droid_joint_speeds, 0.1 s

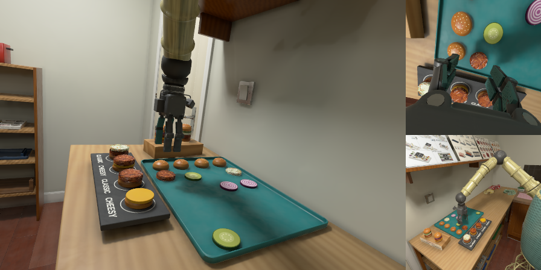R joints 130 9 43 104 -50 -51 65, 684 50 110, -1 0 -100, -5 -100 0, 69. Torso joints 672. Base. Camera 414 -539 285, 54 81 -21, 84 -53 14

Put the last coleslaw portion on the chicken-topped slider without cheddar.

[-0.26, 0.01, 0.01, -0.57, 0.05, -0.25, -0.41, 0.38, -0.002, 0.000, 0.000, 0.00]
